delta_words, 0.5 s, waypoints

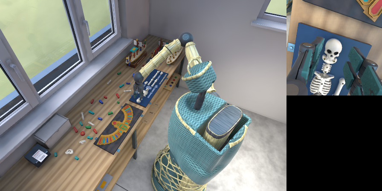R -30 1269 1167, -1 100 0, -89 -1 46, 47. Base. Camera 1348, 1 73 68, 100 -1 0

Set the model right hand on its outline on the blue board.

R near 1 tipaway 0 open 13 B500500500
